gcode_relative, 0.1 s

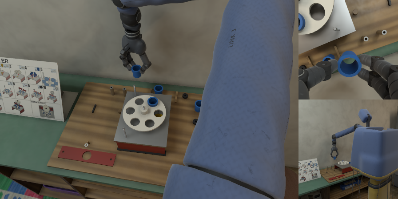R 855 -100 219, 0 0 -100, 53 85 1, 38, tips 0 -31 176, 15 30 178, -15 30 177. Camera 141 -215 907, 61 6 -79, 4 -100 -4

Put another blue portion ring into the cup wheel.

G91 G1 X-18.1 Y-2.5 Z9.4 A0.0 B0.2 C6.9 S22.4
M100 (thumb) 0.0 0.5 -1.0
M100 (index) 0.0 -1.0 -0.5
